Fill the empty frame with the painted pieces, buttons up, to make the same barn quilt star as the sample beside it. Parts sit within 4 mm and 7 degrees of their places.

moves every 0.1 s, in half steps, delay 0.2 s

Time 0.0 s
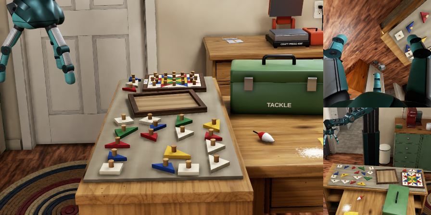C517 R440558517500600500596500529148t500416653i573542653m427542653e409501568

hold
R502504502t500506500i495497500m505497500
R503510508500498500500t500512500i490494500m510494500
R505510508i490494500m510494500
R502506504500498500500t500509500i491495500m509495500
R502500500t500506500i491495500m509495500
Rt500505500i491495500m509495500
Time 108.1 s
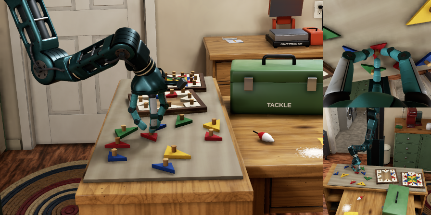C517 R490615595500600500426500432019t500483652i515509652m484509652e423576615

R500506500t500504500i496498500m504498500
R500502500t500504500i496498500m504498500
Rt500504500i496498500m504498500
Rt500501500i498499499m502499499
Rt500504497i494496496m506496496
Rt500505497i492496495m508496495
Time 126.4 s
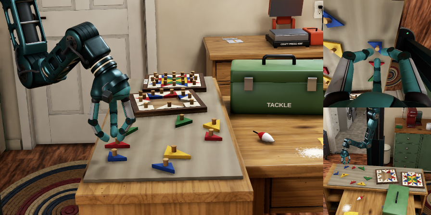C517 R468607559500600500413500549022t500481652i517510652m484509652e413578612

R500536502500498500500
R500532502t500502500i498499500m502499500
R500526502t500505500i496498500m504498500
R500520500
R500514500t500505500i496498500m504498500
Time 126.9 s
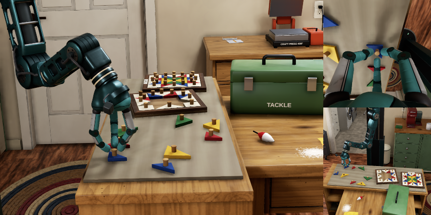C517 R468615559500600500412500548018t500483652i515509652m485509652e411579615

Rt500505500i496498500m504497500
R500502500t500505500i496498500m504497500
Rt500501500i499500500m501500500
Rt500503498i495497497m505497497
Rt500506496i492495495m508495495
hold
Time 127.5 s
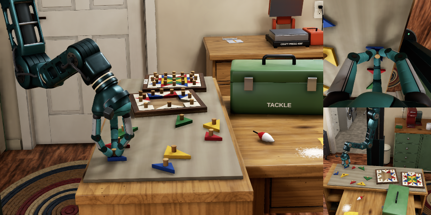C517 R468617559500600500412500548010t500488653i512507653m488507653e411579615

Rt500505497m507496496
Ri493496496
hold
R500496500
R500478500
R500458502500498500500
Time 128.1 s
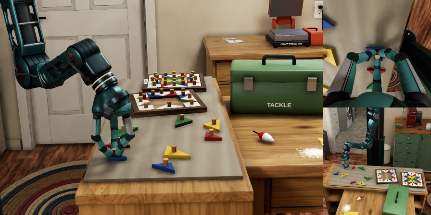C517 R468617559500600500412500548008t500488652i511506652m489506652e411579615

R503450514500490500500
R506452531500480500500
R508466549500472502500
R511484563500466502500
R512496575500464500500
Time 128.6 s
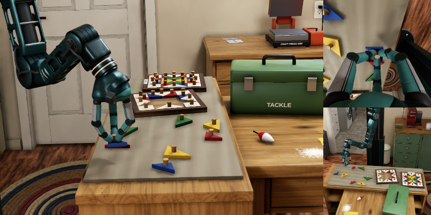C517 R469606564501600499408501539008t500488652i511506652m489506652e412578615

R514500583502462500500
R516500585502462500500
R516500583500462500500
R516500585500462500500
R516500585502462500500
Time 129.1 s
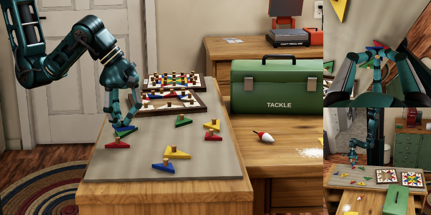C517 R473605584500600499400500506008t500488652i511506652m489506652e409580622

R514500585502462500500
R514500583502462500500
R516500583502462500500
R516500585502460500500
R516500585502460500500
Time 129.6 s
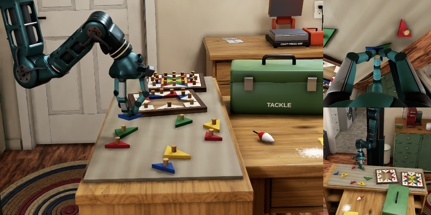C517 R477605607500600499405500470008t500488652i511506652m489506652e408580626

R516500583502462500500
R516500583502462500500
R516500585502462500500
R516500583500462500500
R514500583500462500500
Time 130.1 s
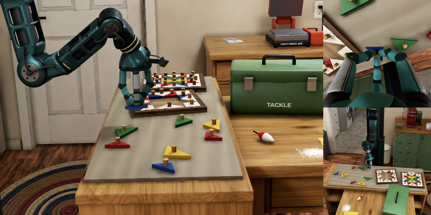C517 R481605630500600499422499438008t500488652i511506652m489506652e411580629

R516498585502462498500
R516500583502464500500
R514502575502464500500
R511506563502466500500
R508508549502472500500
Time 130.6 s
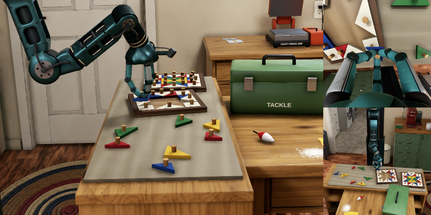C517 R485605653500600499447499415008t500488652i511506652m489506652e419579633

R505508535502478500500
R502504522
R501502512500496500500
hold
hold
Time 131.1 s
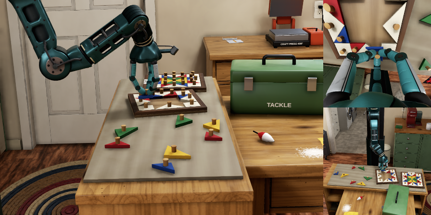C517 R487607663500600500465500406008t500488652i511506652m489506652e422577636

hold
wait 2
R500514500500502500500
R500526502500506500500
R498530502
R498526500
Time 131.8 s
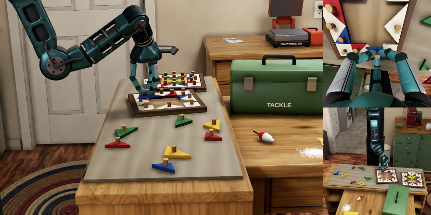C517 R487609663500600499464499407008t500488652i511506652m489506652e421578635

R498520498
R496516498
R496510498
R498506498i494495496
R498504500i494495496
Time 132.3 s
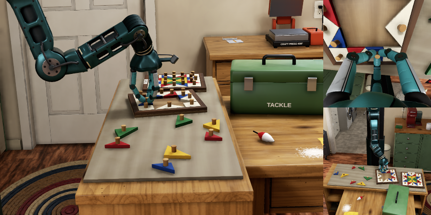C517 R486615663500600499463499407008t500488652i511506652m489506652e418579635

Ri494495496
Ri494495496
R500500500t500504498i494495496
Rt500503499i495496498m505497498
Rt500501499i498499499m502499499
Rt500499500i501500500m499500500
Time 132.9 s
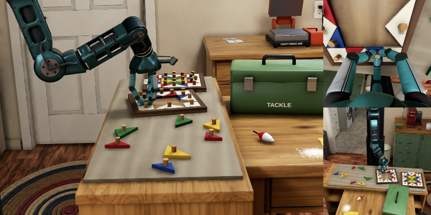C517 R486615663500600499463499407008t500488652i511506652m489506652e418579635

Rt500499500i501501500m499501500
Rt500499500i501501500
Rm499501500
Rt500499500
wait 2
R500498500t500496500i504502500m497502500
R500492500
R500478500m497502500
R500466498500502500500t500498500m498501500
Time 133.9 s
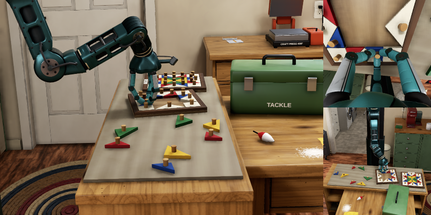C517 R486615663500600499463499407015t500485652i514508652m487508652e418579635

R495458482500508500500m498501500
R493458461500516500500t500498500
R488474441500524500500
R484490423500528500500t500499501
R479500408500530500500
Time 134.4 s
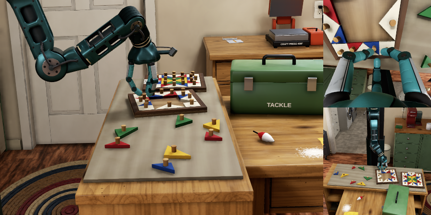C517 R485606658500600500455500410021t500481652i517510652m484509652e418579633

R480500400500532500500
R480500396500532500500
R480500396498530500500
R478502396498530502500
R478502396498532502500
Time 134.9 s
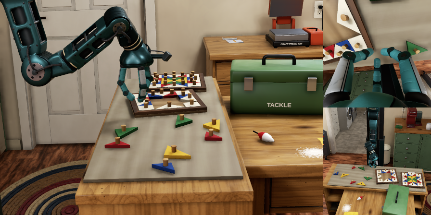C517 R480605632501600501432501427022t500481653i517510652m483510652e410580628

R480500396498532500500
R480500396498530500500
R480500396498530500500
R480500396498532500500
R483502408498530502500
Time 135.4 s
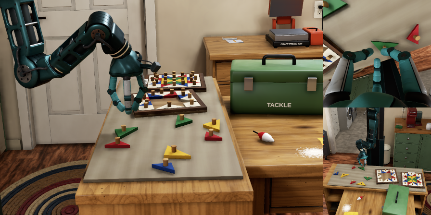C517 R474605604501600501414501449022t500481653i517510652m483510652e409580623

R486502421500528502500
R489506439500522500500
R491508457498516500500
R494506473498510500500
R497504486
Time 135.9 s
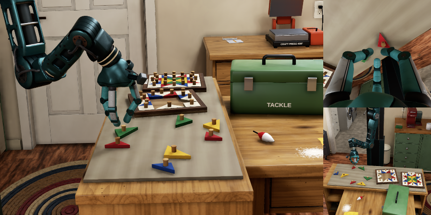C517 R470606583500600501404501472022t500481653i517510652m483510652e410579618

R500502494
hold
hold
hold
hold
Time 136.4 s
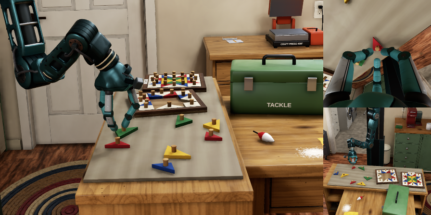C517 R469607580500600500403501475022t500481653i517510652m483510652e410579617

R498516502
R498530502
R498536500
R500534500t500504500i498499501m501499501
R500528500t500506500i496498501m503498501
R500518500i496498500m504498500
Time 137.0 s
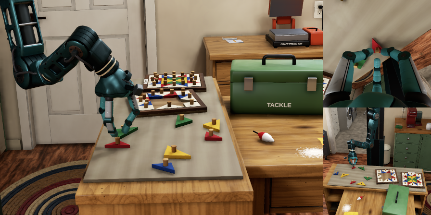C517 R469613580500600500403500475022t500481653i517510652m483510652e408580619

R500510500t500506500i495497500m505497500
R500506500t500506500i495497500m505497500
R500504500t500506500i495497500m505497500
Rt500502499i497498498m503498498
Rt500505496i493496495m507496495
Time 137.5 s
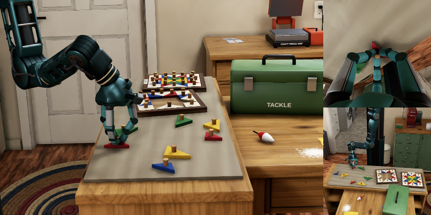C517 R469617580500600500403501475010t500489653i512507654m488507653e407580620

Rt500506496i491495494m509495495
Rm508495495
hold
Ri492496496
hold
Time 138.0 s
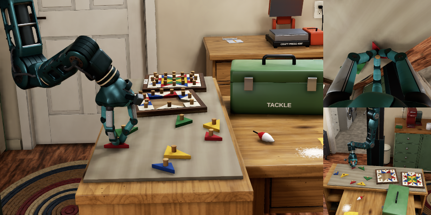C517 R469617580500600500403500475008t500490652i511506652m489507652e407580620

R500496500
R500478500
R502458502
R507448517500492500500
R511450535500484500500
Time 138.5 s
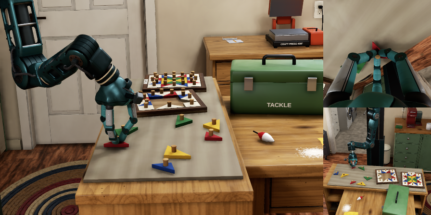C517 R469614580501600500403501475008t500490652i511506652m489507652e408580619

R520468556500476502500
R525486572500470502500
R530496584500466500500
R533498593500466500500
R535500597500466500500
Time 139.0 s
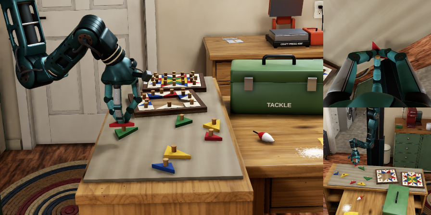C517 R473605593500600499410500456008t500490652i511506652m489507652e411580621

R533500595502466500500
R533500595502466500500
R533500595502468500500
R535500597502468498500
R535500597502466498500
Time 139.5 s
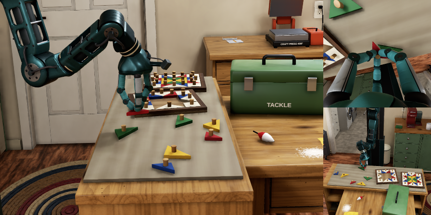C517 R482605619500600499428499430008t500490652i511506652m489507652e416579625

R533500595502466500500
R533500593502466500500
R530502584500468500500
R525504572500470500500
R520506556502476500500m508497496
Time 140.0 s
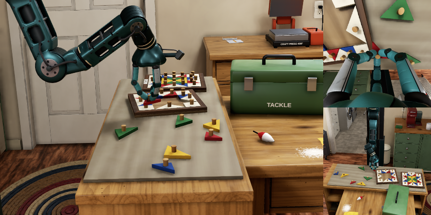C517 R491605644500600499453499412008t500490652i511506652m489507652e425577631

R515508541502482498500
R508506525502490498500
R503504512
R502500504
hold
